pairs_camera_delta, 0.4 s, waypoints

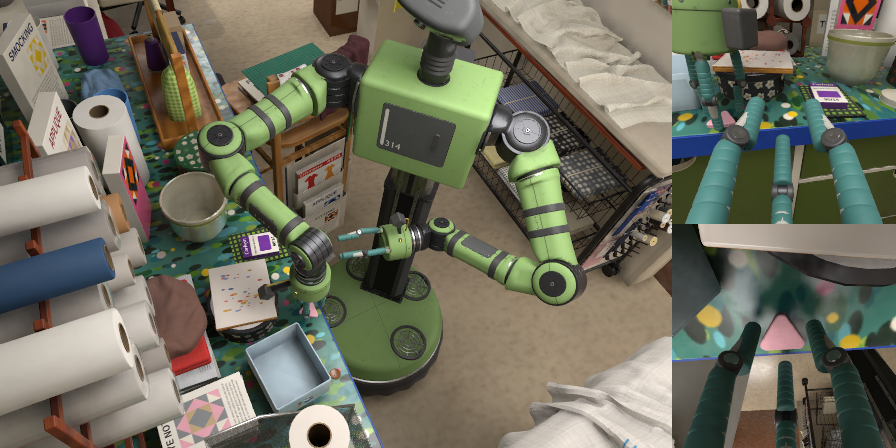R -59 180 1139, -6 58 81, -77 -54 34, 44. L 21 58 1165, -97 15 -17, -16 -98 8, 40. Camera 2055, 6 -58 -81

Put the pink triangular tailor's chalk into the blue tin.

R: position x=+0 y=+5 z=+8 rotation rx=-0.1 ry=+0.0 rz=+0.0 | L: position x=+0 y=+0 z=+0 rotation rx=-0.1 ry=+0.0 rz=+0.0
